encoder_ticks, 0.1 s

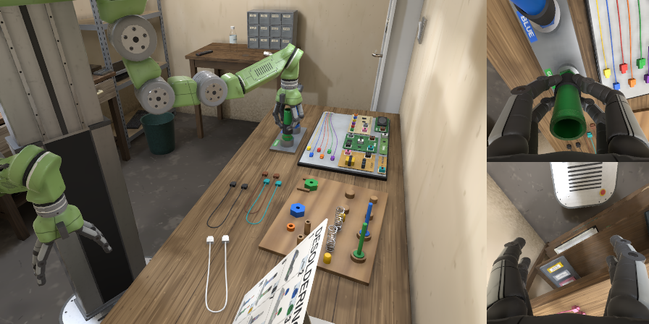R joints -15 -54 55 113 118 150 48, 271 -147 841, 0 0 -100, 9 100 0, 126, tips 18 -74 147, 18 74 147, -18 74 147, -18 -74 147. L joints 73 11 62 34 129 135 -118, 233 681 895, 0 1 -100, 100 9 0, 14, tips 20 14 144, 18 -17 145, -18 -16 145, -18 15 145. Torso joints 684. Base. Camera 959 -232 1427, -63 58 -51, 69 72 -3
1879,1438,2671,3329,3390,3759,2590,126,18,-74,147,18,74,147,-18,74,147,-18,-74,147,2873,2175,2752,2435,3520,3589,704,14,20,14,144,18,-17,145,-18,-16,145,-18,15,145,684,0,0,2048

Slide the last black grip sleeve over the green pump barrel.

1876,1438,2675,3327,3386,3763,2590,126,18,-74,147,18,74,147,-18,74,147,-18,-74,147,2875,2173,2740,2415,3550,3543,580,0,18,-10,131,18,22,122,-18,21,122,-18,-23,121,684,0,0,2048
